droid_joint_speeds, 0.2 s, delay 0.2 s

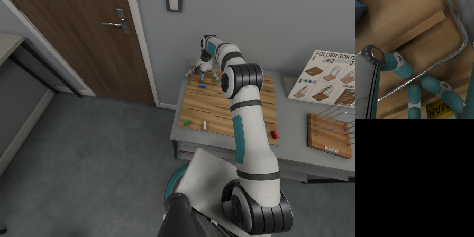R joints -34 66 51 0 60 13, 662 406 9, 3 2 -100, 93 36 3, 17, tips 0 -17 133, 113 -36 129, 10 13 133, -10 13 133, -113 -37 129. Torso joints 641. Base. Camera -4 219 765, 37 21 -91, 49 -87 0

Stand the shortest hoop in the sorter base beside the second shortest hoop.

[0.00, 0.00, 0.00, 0.00, 0.00, 0.00, 0.96, 0.000, 0.011, 0.000, 0.000, 0.000, 0.000, -0.005, -0.010, -0.002, 0.006, -0.008, 0.001, 0.000, 0.000, 0.000, 0.000, 0.000, 0.000, 0.00]
